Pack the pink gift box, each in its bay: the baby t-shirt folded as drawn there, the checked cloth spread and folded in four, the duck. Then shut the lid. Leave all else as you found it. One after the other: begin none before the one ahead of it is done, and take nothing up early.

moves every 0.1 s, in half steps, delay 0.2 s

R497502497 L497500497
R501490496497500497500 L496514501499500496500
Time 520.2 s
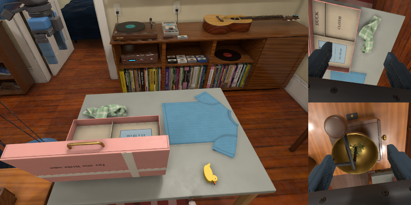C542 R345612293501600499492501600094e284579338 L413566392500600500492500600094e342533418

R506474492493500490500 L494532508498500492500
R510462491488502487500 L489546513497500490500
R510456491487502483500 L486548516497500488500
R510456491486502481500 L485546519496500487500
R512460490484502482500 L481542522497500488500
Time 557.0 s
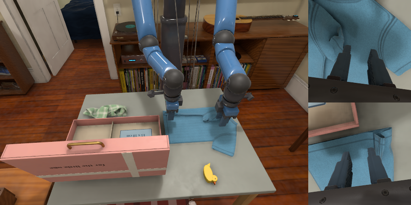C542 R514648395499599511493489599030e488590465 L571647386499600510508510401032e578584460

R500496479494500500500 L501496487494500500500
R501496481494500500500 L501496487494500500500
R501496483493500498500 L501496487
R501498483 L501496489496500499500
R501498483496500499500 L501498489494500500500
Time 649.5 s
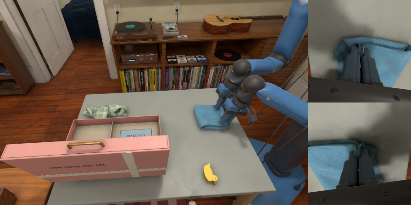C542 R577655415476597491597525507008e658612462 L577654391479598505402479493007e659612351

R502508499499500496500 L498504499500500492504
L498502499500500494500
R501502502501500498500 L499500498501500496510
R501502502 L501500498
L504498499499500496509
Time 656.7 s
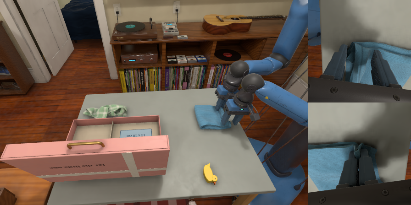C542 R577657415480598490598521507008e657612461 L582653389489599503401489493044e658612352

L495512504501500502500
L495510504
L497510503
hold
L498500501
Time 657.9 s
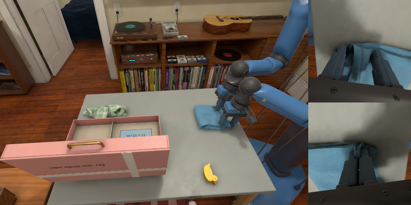C542 R577657415480598490598521507008e657612461 L580657390488599503401488493047e657612352

L498508501
L500508500
L500508500
hold
hold
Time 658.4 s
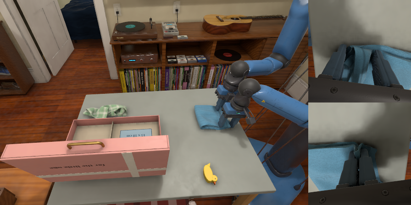C542 R577657415480597490598521507008e657612461 L580658390487599504401488493047e658612352

L500508500
hold
hold
hold
hold
L500510500
hold
L500508500
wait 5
L498508501500500500495
L496508501498500501500
L496508499499500502490
L494508500
L494508500499500502490
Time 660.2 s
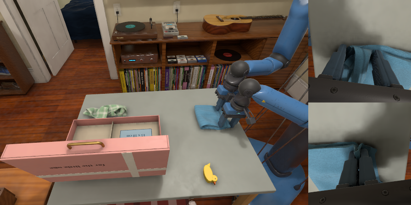C542 R577657415480597490598521507008e657612461 L580659390487599503401487493047e657612352

L496508499499500504496
L496508499499500504491
L495508497499500504500
L493508498498500507490
L495506497498500507495
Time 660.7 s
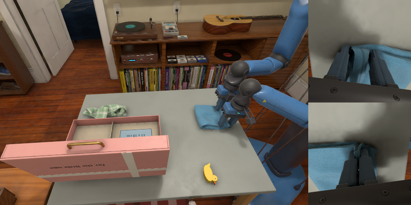C542 R577657415480597490598521507008e657612461 L579658390483599503402484493038e658612352

L493508498498500509492
L496508499499500511500
L498508499500500506495
L495508497
L495506497498498501494
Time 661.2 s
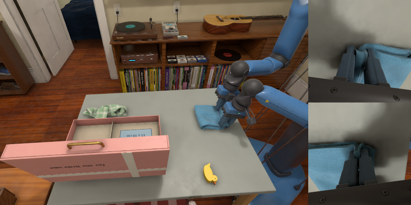C542 R577657415480597490598521507008e657612461 L577658390475597502403475493021e661612350

L496506499
L496508499500500500494
hold
L499508498499500498500
hold
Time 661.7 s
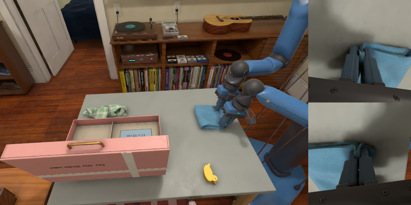C542 R577657415480597490598521507008e657612461 L576658390473596502404473493011e661612350

L499508498499500498494
hold
L499510498499500498495
L499510498499500498495
L501510498498500499495
hold
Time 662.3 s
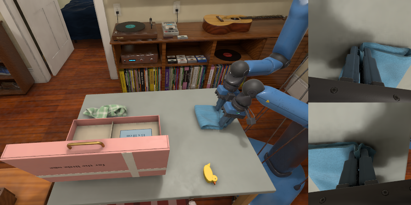C542 R577657415480597490598521507008e657612461 L576658390473596503404473493010e661612350

hold
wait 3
R498496501500500500500 L499502496
R496488499501500502500 L499494496501500498500
R496482499 L497490497
R495478497501498504500 L498486499
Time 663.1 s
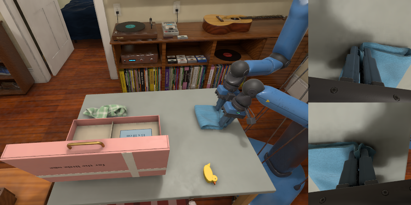C542 R577656415480597490598521507008e657612461 L576658390473596502404473493009e661612350

R493476498 L498482499500500500500
R494476500501500504500 L496478499502502501500
R492476500 L494476500
R492476500499500504500 L494476500502500501500
R489476499499500504500 L494476500
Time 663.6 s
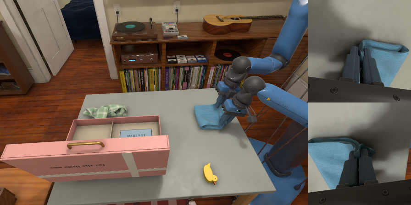C542 R576650415477597491597524508007e656612460 L575653390474596504404474493009e660612351

R489476499501500504500 L491476498501500502500
R489474499501500504500 L489476499499500504500
R487474499499500504500 L489476499
R485476500499500504500 L489478499499500502500
R485476498 L489478499499500504500
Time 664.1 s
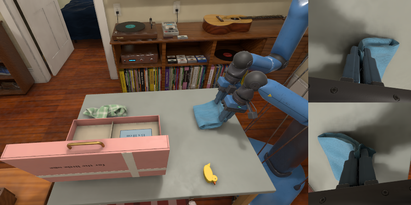C542 R573644415473596491596527508007e654612459 L573647389472596505404472493009e658612352

R487476497501500504500 L487478499
R485476498499500504500 L487478499
R485480500499500504500 L487478499501500502500
R485480500 L487480499499500504500
R485480498501500502500 L487482499
